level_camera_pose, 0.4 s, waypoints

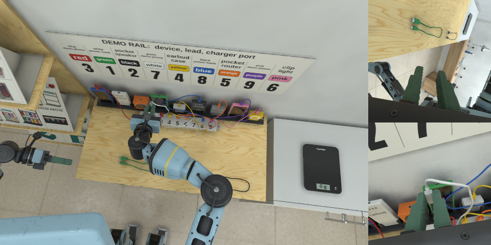R -138 912 356, 11 42 90, 99 0 -12, 11. L -463 948 132, 86 51 -11, 50 -86 -6, 22. Base. Camera 1123, 0 95 30, 100 0 0
R466728339511542590599500488011 L384737283586551489550414494022 B500500500

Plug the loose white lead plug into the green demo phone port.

R466729342511541590599499488000
